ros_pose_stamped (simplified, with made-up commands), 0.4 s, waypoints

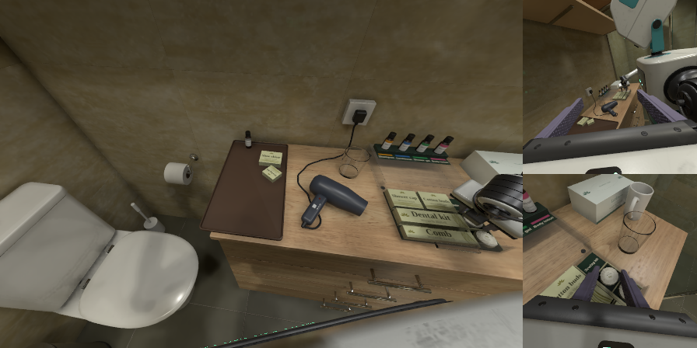R 290 -651 37, 13 -66 -74, -97 -22 3, 50. L 249 255 383, 18 -98 -7, -98 -18 -9, 128. Base. Camera 148 -13 489, 66 -11 -74, -17 -99 0
right_pose: {position: {x: 0.2901, y: -0.6509, z: 0.0368}, orientation: {x: 0.734, y: -0.577, z: 0.271, w: 0.234}}
right_gripper: {position: 0.0499}
left_pose: {position: {x: 0.2493, y: 0.2549, z: 0.3828}, orientation: {x: 0.540, y: -0.493, z: 0.544, w: 0.412}}
left_gripper: {position: 0.1280}
base: {forward: 0.0000, left: 0.0000, turn_left: 0.000}

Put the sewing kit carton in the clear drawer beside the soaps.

right_pose: {position: {x: 0.2974, y: -0.6422, z: 0.0570}, orientation: {x: 0.745, y: -0.564, z: 0.271, w: 0.232}}
right_gripper: {position: 0.0590}
left_pose: {position: {x: 0.2494, y: 0.2548, z: 0.3829}, orientation: {x: 0.540, y: -0.493, z: 0.544, w: 0.412}}
